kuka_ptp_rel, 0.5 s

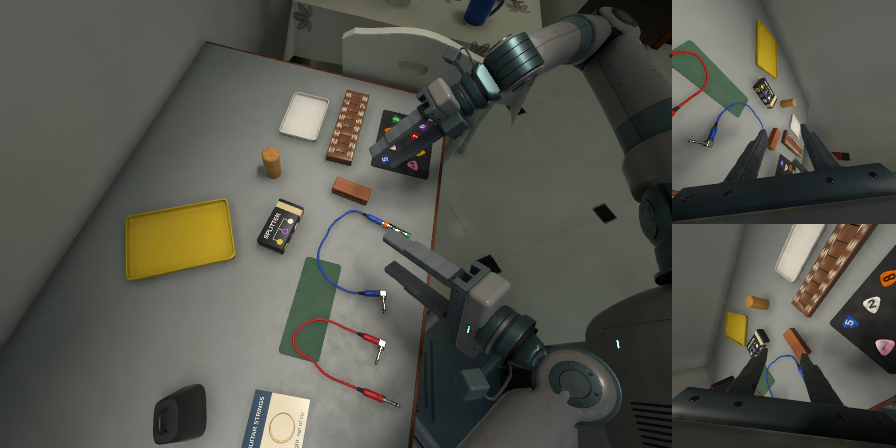R joints -33 84 43 138 77 -62 116, 500 -396 874, 62 25 -75, -70 -27 -67, 60. L joints 71 8 -71 138 -154 94 -30, 490 -160 928, 64 -63 -45, 26 -37 89, 61. Torso joints 521. Camera 606 20 1388, -3 -43 -90, -99 -11 9

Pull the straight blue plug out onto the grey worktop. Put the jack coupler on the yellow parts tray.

R: PTP_REL {A1 -6.91, A2 21.18, A3 -1.99, A4 -0.52, A5 1.63, A6 0.01, A7 -4.99}
R: GRIP(49.9)
L: PTP_REL {A1 18.82, A2 -13.58, A3 -19.29, A4 -7.67, A5 9.61, A6 1.79, A7 -2.46}
L: GRIP(49.9)
SET_torso({t1 1.7})
